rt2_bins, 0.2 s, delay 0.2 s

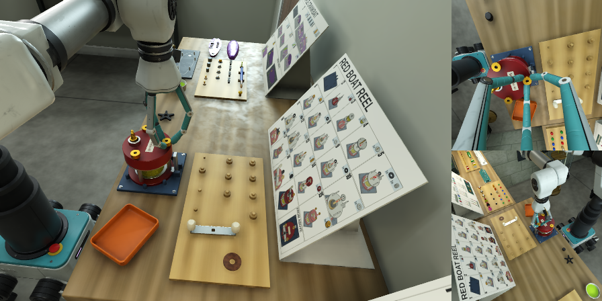R 513 -4 111, 0 0 -100, 76 -65 0, 14, tips 0 -13 199, 13 7 199, -11 7 199. Base. Camera 662 -470 530, -2 73 -68, 99 8 6

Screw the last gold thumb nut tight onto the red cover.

0 128 128 128 128 128 127 255 128 128 128 128 128 128 128 128 128 128 128 128
